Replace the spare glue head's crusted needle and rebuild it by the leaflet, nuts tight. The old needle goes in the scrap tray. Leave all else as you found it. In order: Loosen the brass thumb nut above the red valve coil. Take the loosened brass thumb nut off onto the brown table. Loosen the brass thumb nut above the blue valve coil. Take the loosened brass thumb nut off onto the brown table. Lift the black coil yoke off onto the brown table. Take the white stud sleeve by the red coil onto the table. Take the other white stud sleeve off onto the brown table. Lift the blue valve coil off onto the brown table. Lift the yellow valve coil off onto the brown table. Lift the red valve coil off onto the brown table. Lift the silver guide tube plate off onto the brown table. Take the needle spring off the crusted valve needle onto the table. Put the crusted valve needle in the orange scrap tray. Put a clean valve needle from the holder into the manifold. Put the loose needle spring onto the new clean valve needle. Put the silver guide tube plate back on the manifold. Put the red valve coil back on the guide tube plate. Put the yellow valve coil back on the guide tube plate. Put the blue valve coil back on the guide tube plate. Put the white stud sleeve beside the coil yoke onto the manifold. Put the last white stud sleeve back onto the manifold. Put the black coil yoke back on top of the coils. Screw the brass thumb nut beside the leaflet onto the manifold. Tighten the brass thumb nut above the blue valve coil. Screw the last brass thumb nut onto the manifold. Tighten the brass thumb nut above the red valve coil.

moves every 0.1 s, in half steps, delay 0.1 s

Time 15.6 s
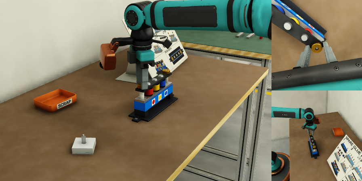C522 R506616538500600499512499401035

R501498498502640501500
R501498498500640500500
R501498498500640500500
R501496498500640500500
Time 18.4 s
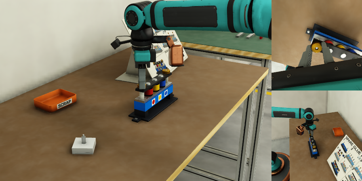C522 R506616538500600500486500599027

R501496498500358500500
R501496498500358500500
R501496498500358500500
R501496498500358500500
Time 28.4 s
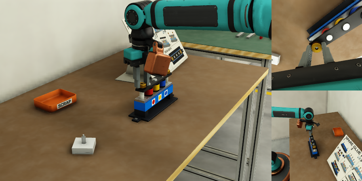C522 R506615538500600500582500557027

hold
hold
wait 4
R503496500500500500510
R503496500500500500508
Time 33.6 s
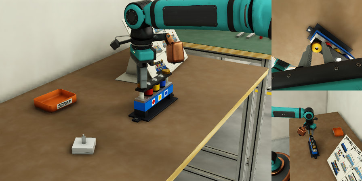C522 R505615538500600500455500589027

R501498498500358500500
R501498498500358500500
R501498498500358500500
R503498500500356500500
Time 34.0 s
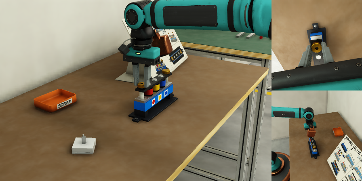C522 R505615538500600500404500528027

R503498500500356500500
R503498500500356500500
R503498500500358500500
R501498498500358500500
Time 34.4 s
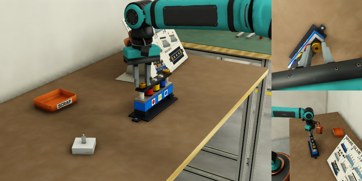C522 R505615538500600500414500448027

R501498498500358500500
R501498498500358500500
R501498498500358500500
R501498498500356500500
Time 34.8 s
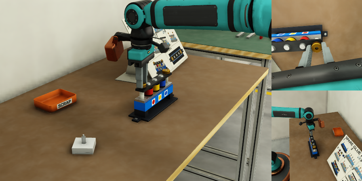C522 R505615538500600500479500402027

R501496498500356500500
R501496498500356500500
R501498498500358500500
R501498498500358500500
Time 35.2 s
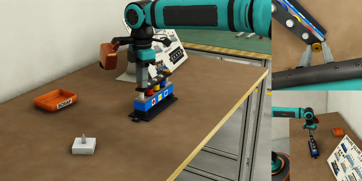C522 R505615538500600500557500418027

R501494498500358500500
R501490498500358500500
R503490500500386500500
R503492500500430500500
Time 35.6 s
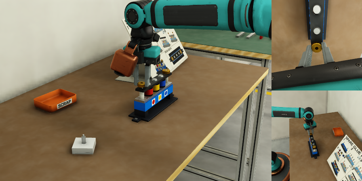C522 R505614538500600500599500484027

hold
hold
hold
hold
R500482497
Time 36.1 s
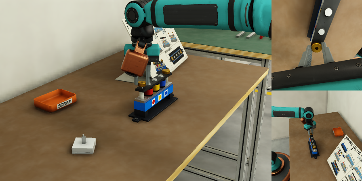C522 R506614538500600500600500496027

R499468492500502500500
R491464466500516500500
R481472433500532500500
R468492400500548500500
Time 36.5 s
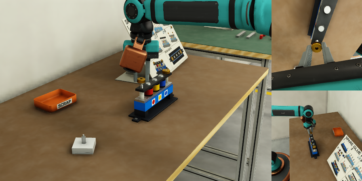C522 R504609534500600500599500489027

R461512380500556500500
R461546383499556502500
R465576393499552502500
R474606418499540502500
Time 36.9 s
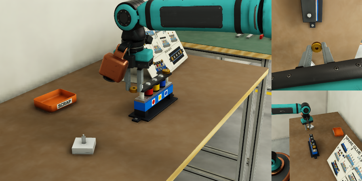C522 R498615515500600501591500459027

R482622441499528502500
R489624464499516502500
R497614480
R500586490499504502500
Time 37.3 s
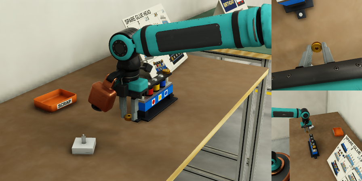C522 R495635508500600500585500447027

R502556497
R501528498
hold
hold
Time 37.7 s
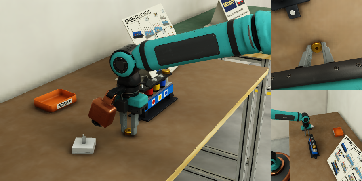C522 R495642507500600500585500447027

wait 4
R503500500
hold
hold
R501500498500500500515
hold
hold
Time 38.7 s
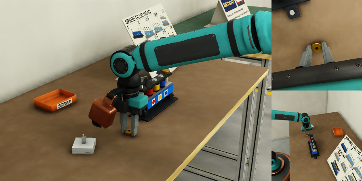C522 R495643507500600500585500447035

hold
R502494501
R502476501
R503452502500502500500
R507414508500508500500
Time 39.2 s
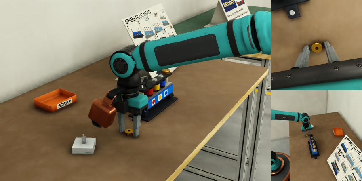C522 R495641508500600500585500447042

R513384520500516500500
R523372543500532500500
R534376564500546500503
R546396588501564498500
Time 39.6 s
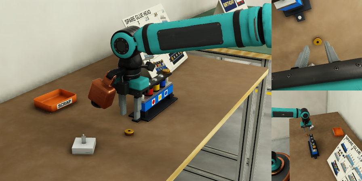C522 R496626510500600500580500441042

R554418604501578498500
R560442619501588498500
R564462627501594498500
R569478630501598498500
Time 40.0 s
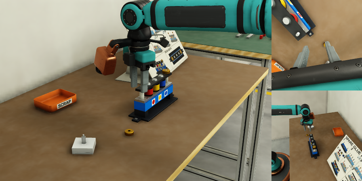C522 R505610528500600500545500411045

R570490633501600498500
R571498634501600498500
R570502633501598498500
R571504632503598500500
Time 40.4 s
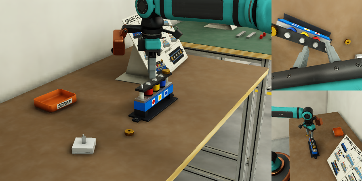C522 R515608547500600499497499400045

R567506626503594500500
R556508605503576500500
R540512576501556498500
R524508541501532498500
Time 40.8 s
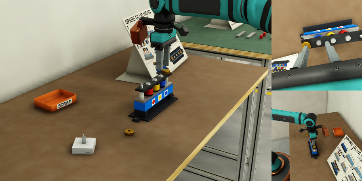C522 R527610570499600499443499418045

hold
R505500504
hold
hold
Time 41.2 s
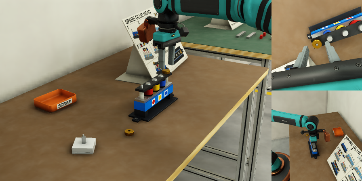C522 R529611573500600500435499424045

R501514498501500498491
R500528497
R500532497
R500524497
